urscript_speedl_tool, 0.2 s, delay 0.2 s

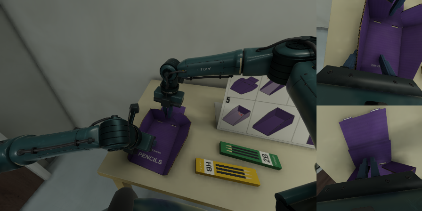R 41 398 415, -1 100 0, 92 1 -38, 9. L -47 410 289, 24 83 51, 92 -2 -39, 60. Base. Camera 1287, 0 64 77, 100 0 0

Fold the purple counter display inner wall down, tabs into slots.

speedl(in_tool([0.200, 0.076, 0.004, -0.03, 0.00, 0.00]), a=5) # right
rq_move(99) # right
speedl(in_tool([0.000, 0.000, 0.000, 0.00, 0.00, 0.00]), a=5) # left
rq_move(116) # left
set_base([0.000, 0.000, 0.00])
